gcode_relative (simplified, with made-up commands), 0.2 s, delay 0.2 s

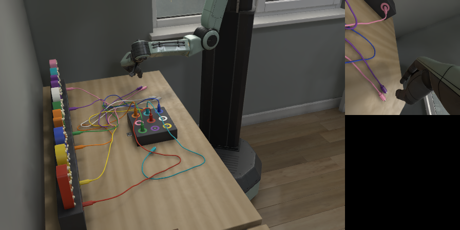R 248 -398 93, -54 14 -83, -36 -93 7, 9, tips 20 36 148, 21 77 150, 8 52 90, -14 48 79. Base. Camera 1710 186 840, -82 -22 -53, -26 97 -1

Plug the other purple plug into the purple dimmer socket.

G91 G1 X-0.2 Y-0.5 Z-11.2 A0.1 B-0.3 C-0.2 S9.0
